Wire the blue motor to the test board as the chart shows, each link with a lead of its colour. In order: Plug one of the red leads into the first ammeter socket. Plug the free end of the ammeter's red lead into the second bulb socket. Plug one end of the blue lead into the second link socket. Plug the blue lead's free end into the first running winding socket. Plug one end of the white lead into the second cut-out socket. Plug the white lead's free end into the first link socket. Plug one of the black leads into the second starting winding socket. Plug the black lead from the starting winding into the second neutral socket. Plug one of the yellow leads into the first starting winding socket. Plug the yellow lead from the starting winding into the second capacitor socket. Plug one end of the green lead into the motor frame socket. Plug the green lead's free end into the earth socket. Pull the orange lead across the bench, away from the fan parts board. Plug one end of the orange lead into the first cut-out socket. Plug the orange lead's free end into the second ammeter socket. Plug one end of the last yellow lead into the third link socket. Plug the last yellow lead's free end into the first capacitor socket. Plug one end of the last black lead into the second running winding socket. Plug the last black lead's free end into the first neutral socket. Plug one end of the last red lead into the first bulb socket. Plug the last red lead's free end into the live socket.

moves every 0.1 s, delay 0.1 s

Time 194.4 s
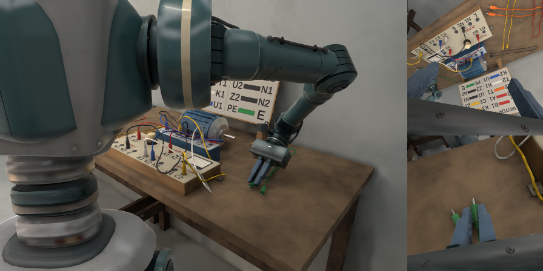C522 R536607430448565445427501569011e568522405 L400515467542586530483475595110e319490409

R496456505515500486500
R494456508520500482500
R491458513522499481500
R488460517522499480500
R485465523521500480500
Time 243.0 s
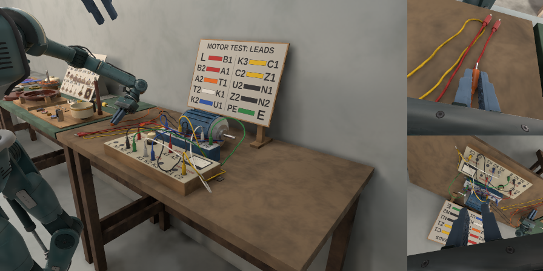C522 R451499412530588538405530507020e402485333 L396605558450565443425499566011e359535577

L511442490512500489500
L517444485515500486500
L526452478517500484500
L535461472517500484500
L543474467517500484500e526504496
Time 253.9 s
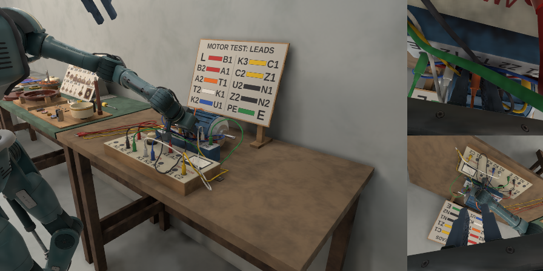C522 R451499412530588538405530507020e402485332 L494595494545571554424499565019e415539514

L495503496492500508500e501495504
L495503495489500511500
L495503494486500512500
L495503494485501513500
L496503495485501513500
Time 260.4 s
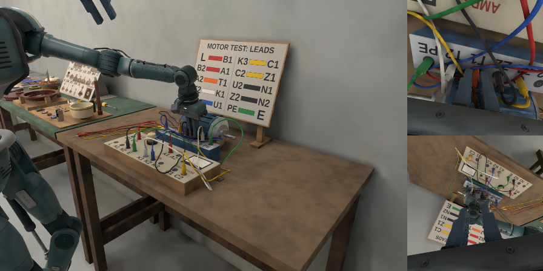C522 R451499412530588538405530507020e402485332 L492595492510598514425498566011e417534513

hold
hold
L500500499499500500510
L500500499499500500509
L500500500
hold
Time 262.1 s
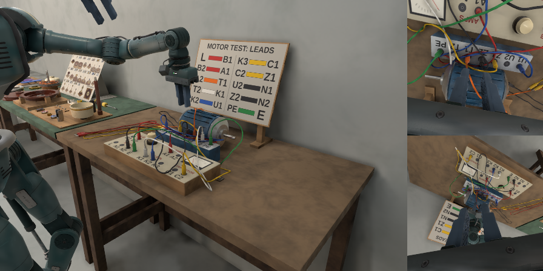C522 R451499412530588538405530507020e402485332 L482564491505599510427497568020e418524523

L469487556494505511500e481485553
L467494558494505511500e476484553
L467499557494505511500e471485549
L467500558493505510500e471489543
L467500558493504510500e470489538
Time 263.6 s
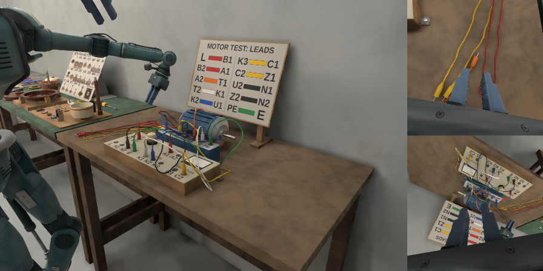C522 R451499412530588538405530507020e402485332 L436587565453585475449498586020e389523567

L497534501497502503500
L498522501
L499512501500500500500
hold
hold
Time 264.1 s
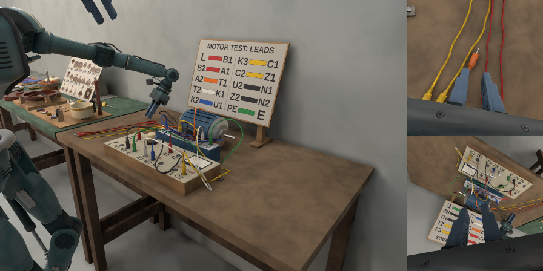C522 R451499412530588538405530507020e402485332 L434601565449581472451500587020e395532559

L501500500
hold
hold
L495500496500507500503
L490501493500515500500
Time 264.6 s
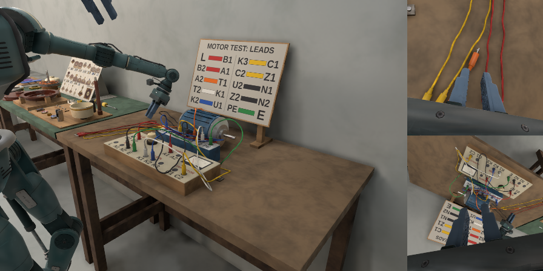C522 R451499412530588538405530507020e402485332 L434601565449581472452499588020e395532559

L487504492500518500500
L487508492500518500500
L488512492500518500500
L489515493500517500500
L493515496500510500500
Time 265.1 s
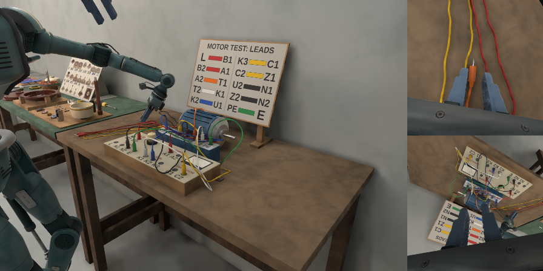C522 R451499412530588538405530507020e402485332 L428605561442581491484499599023e390532563

L498515499
L500512500
L500509500500500500500
hold
L500505500
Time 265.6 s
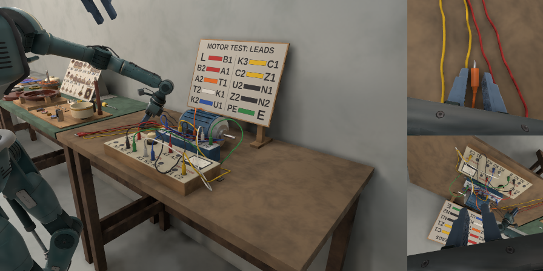C522 R451499412530587538405530507020e402485332 L427610560442581494490500599023e391535561

hold
hold
L500505500500500499477
hold
hold
hold
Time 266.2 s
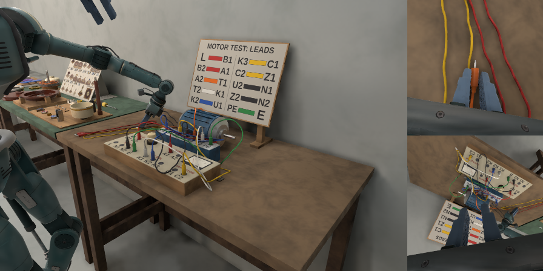C522 R451499411530587538405530507020e402485332 L427610559442581494490501600011e391535561

L500503504
L500494503e499492504
L500481502502500499500
L501461497505498496500
L503445492510497493500
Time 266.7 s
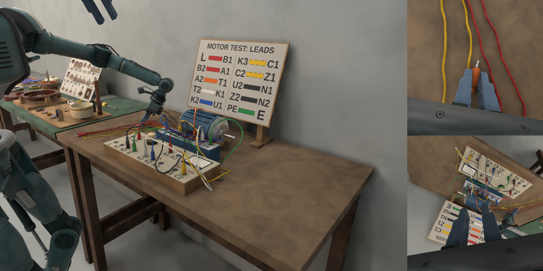C522 R451499412530588538405530507020e402485332 L427607560443582495490500600011e390532563

L507439484515495487500
L511441475518493483500
L516450463519492481500e500478503
L521461452518492479500e516482492
L525478444517492478500
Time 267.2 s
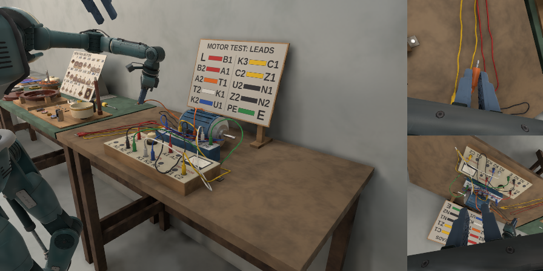C522 R451499412530588538405530507020e402485332 L432577549465592516477475594011e384518571

L527491440515492477500e536494472
L529499438514492476500e541491464
L529502438513492475500e542493456
Re500500500 L529502438512492475500e541492448
L529502438510493474500e538495440
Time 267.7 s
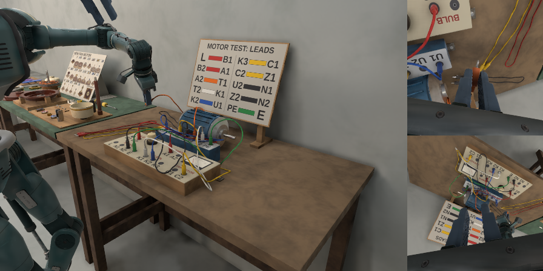C522 R451499412530588538405530507020e402485333 L448572517502591542450464579011e403513554

L529503438509494472500e534494435
L530502438508494472500e527495430
Re500501500 L532504439506495471500e519505428
L532509440505496472500e510516429
L531520447504498477500e502524433
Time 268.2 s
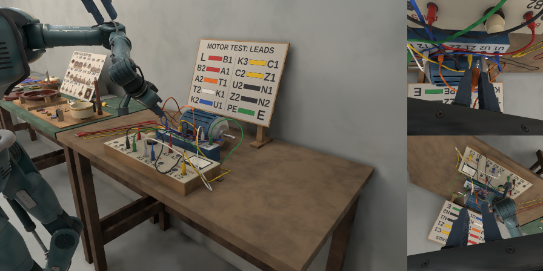C522 R451499412530588538405530507020e402485333 L465573484538570560427483567011e420512518

L529531455502499483500
L523538472501500491500
L515537488
L508529499
L504519503
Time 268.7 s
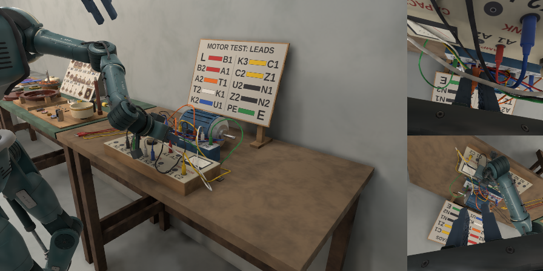C522 R451499412530588538405530507020e402485332 L479588464553555564423499564011e418527490

L502510503
hold
hold
hold
hold
L499503500
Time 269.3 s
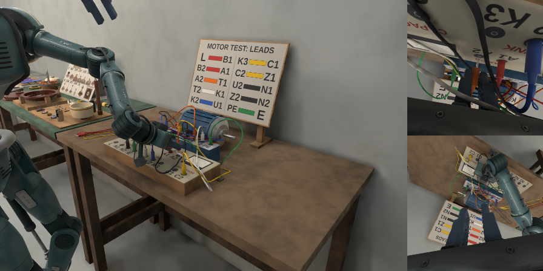C522 R451499412530588538405530507020e402485332 L480593465553555564424499565011e417530489

L499504500
L499504500
L500504500
L500505500
L500505500
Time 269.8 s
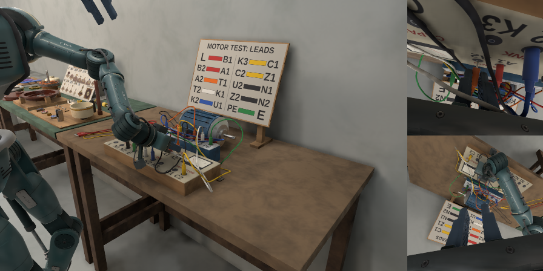C522 R451499412530588538405530507020e402485332 L479595465553555564424499564011e417532488

L499504500
hold
L499503500499500500500
hold
hold
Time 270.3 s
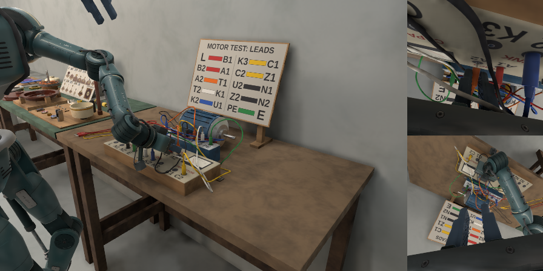C522 R451499412530588538405530507020e402485332 L479596465554555564424500564011e416532488

hold
L499506500
L499509500
L499511500
L499513500
L499514500
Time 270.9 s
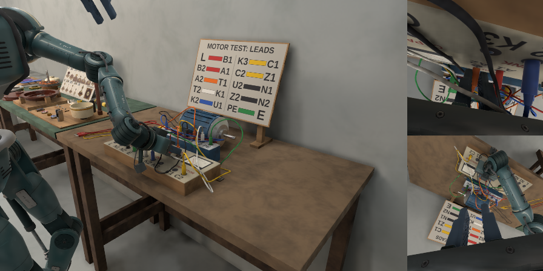C522 R450499412530588538405530507020e402485332 L479598465554554565423500564011e416534487

L499512500
L499512500
hold
L499509500
L499505500
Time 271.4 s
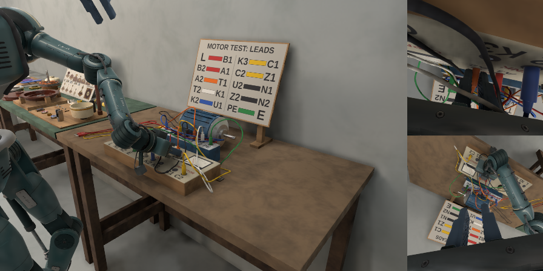C522 R450499412530587538405530507020e402485332 L479598465554553565423500564011e415535486

L499503500
L499502500
hold
hold
L499502500499500501510
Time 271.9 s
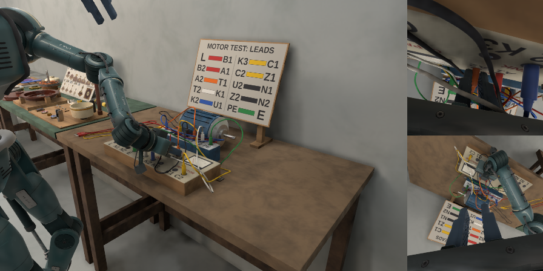C522 R451499412530588538405530507020e402485332 L479598465554555564424500564011e416534487

L499502500500500501509
hold
hold
L499497498
L496493495
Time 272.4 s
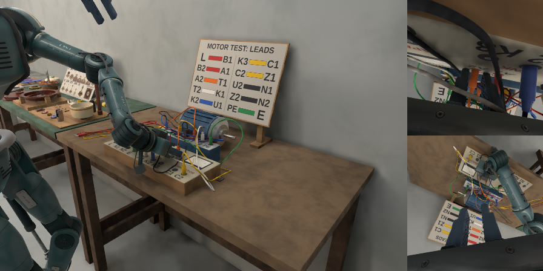C522 R451499412530588538405530507020e402485332 L479598465553555564423499564020e416534487

L492484491
L488472487
L488463487497499498500e508477503
L491458491493496494500e508474509
L493462506489492489500e508479524
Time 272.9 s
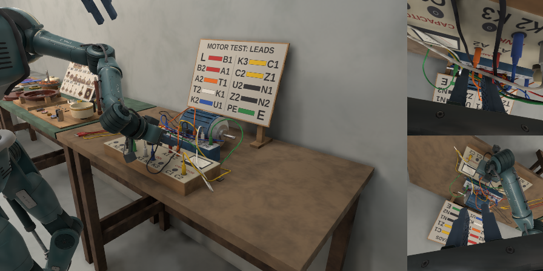C522 R451499412530588538405530507020e402485332 L474585459554556563423503564020e418527488

L492471524483489485500e509485540
L491481537480487483500e506490553
L490488542479486482500
L488494544479485482500
L487497544478485483500
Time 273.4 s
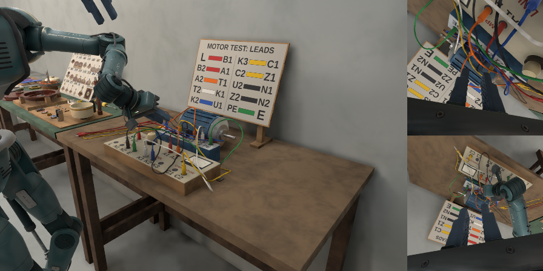C522 R451499412530588538405530507020e402485332 L468572477559558555420549534020e420521517

L487499543478486484500e482520558
L488499542478486485500e471542555
L488499544477485485500e458559552
L488499546477485485500e448561544
L488499546477485486500e442557534
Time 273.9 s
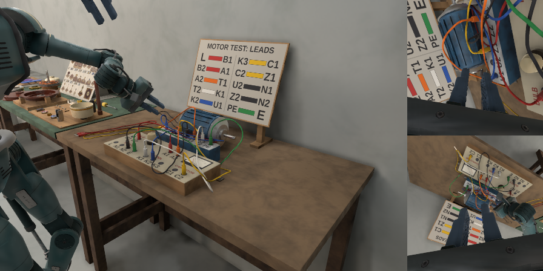C522 R451499412530588538405530507020e402485332 L461572498563562547434575491020e407537541

L488499545477485487500e439552524
L487500545477485487500e436548514
L487500545477485487500e436543505
L488501546477484488500e437539495
L488504546476484489500e440535486
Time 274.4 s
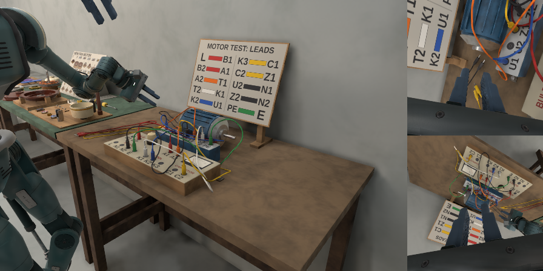C522 R451499412530588538405530507020e402485332 L454571522567564538463573443020e374564552

L488509545476484489500e445531479
L489515543476484490500e451528472
L491522540476484490500e459525464
L493530535475484491500e468523456
L495537528475484492500e480522446
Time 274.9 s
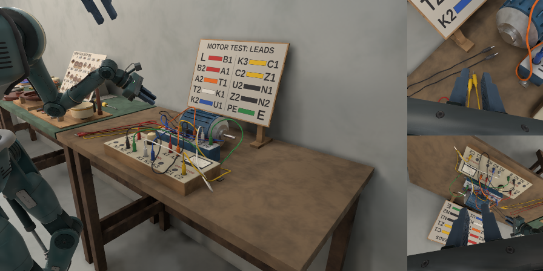C522 R451499412530588538405530507020e402485332 L447579545570565528497542409020e346580540

L498541520475484492500e493519437
L500539512478486493500e503513440
L501534506482489495500e507507453
L501525503489493497500e508503469
L501516501496497499500e506501481
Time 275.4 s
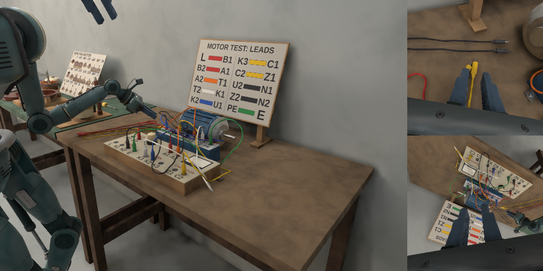C522 R451499412530588538405530507020e402485332 L446599553573566519524502403020e343588511

L501509500e504501490
hold
L501500499500500500500
hold
hold
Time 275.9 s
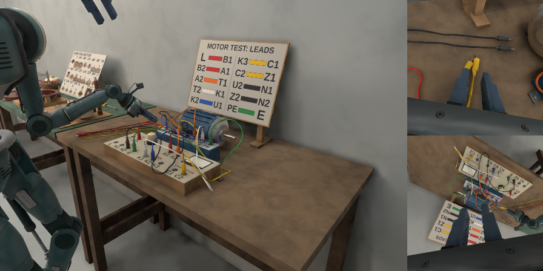C522 R451499412530588538405530507020e402485332 L447602553573566519525500403020e345588506

hold
L512499502e515499496
L524500503e529498493
L529503503e531497497
L528506503
L528510504
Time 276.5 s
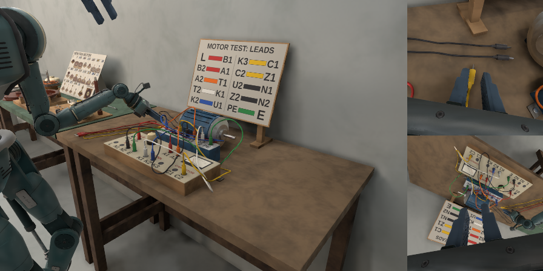C522 R451499412530588538405530507020e402485332 L456603554573566519525500403020e357587505

L525513504e522495501
L516515502e514497498
L505514500
L500510500
L499506500
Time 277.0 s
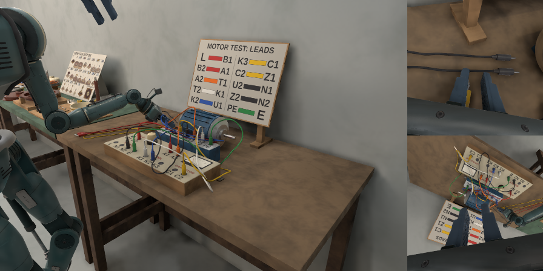C522 R451499412530588538405530507020e402485332 L465610555573566519525501403020e362586505

hold
hold
hold
L500500500500500500480
hold
hold
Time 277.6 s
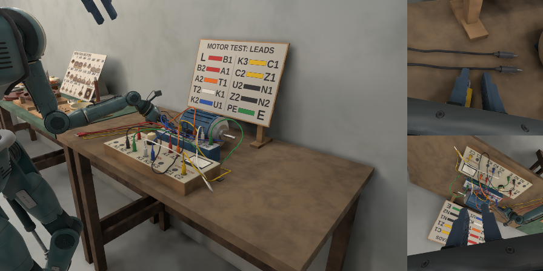C522 R451499412530588538405530507020e402485332 L465611555573566519525500403019e362586505

hold
hold
hold
L500499500
L500497500
L501496497
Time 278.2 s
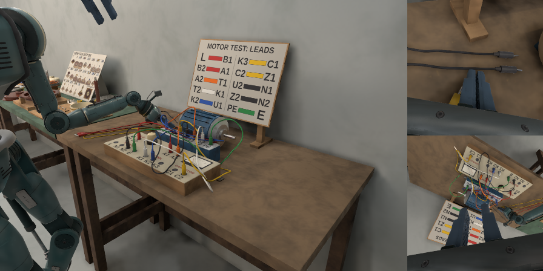C522 R451499412530588538405530507020e402485332 L465611555573566519525501403002e362586505

L502498492e498500500
L502500491e497500501
L501502496
L500503499
hold
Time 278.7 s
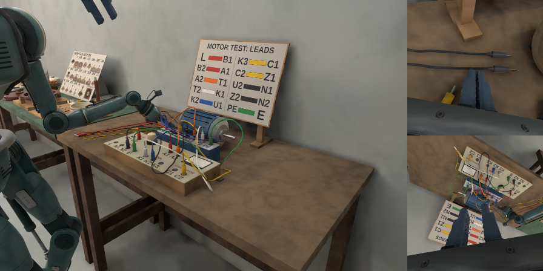C522 R451499412530588538405530507020e402485332 L466610553573566519525501403002e362586505

hold
hold
L500500500500500500518
hold
hold
hold
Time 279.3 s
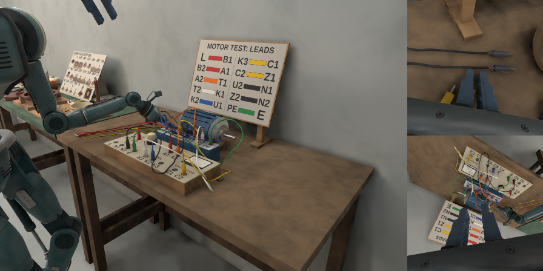C522 R451499412530588538405530507020e402485332 L466611553573566519525501403016e361586505

hold
hold
L500496500
L500488500
L491484498e493502503
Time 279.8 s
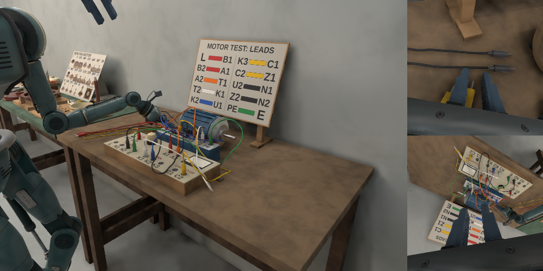C522 R451499412530588538405530507020e402485332 L466610553573566519525501403020e362586505

L475486494e477505501
L464489491e465506499
L461489489e463504497
L470491492
L486496496
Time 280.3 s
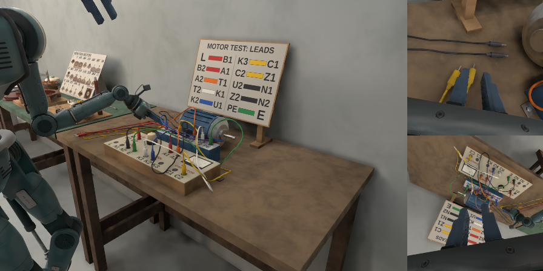C522 R451499412530588538405530507020e402485332 L452603549573566520525501403020e349588504

L497500500
hold
hold
hold
L509501503500503500500e511499502
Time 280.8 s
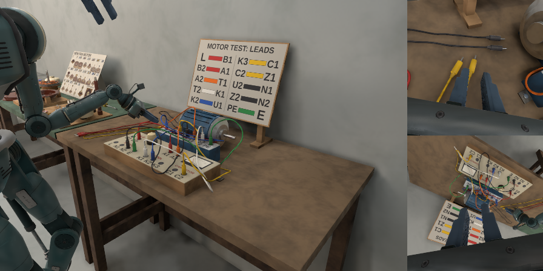C522 R451499412530588538405530507020e402485332 L449602548573566519525501403020e346588503

L518504506500505501500e521499503
L522511507500506501500e523498504
L520518506500505500500e518498505
L512518503500503500500e508499504
L504516501e501500501
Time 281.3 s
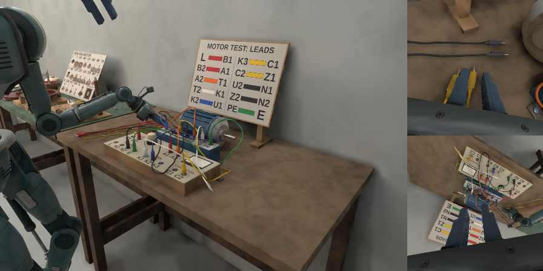C522 R451499412530588538405530507020e402485332 L458608551574566513516500401020e355587505

L500511500
L499509500
hold
hold
hold
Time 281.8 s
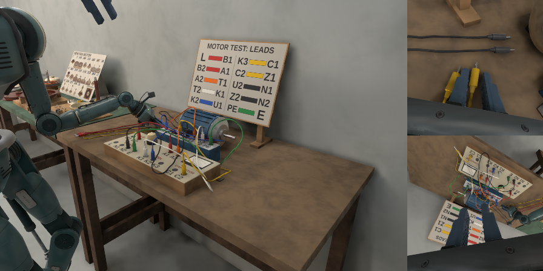C522 R451499412530588538405530507020e402485332 L458612551574566513516500401020e354587505

L500501500500500500480
hold
hold
hold
L500497501
L500490501
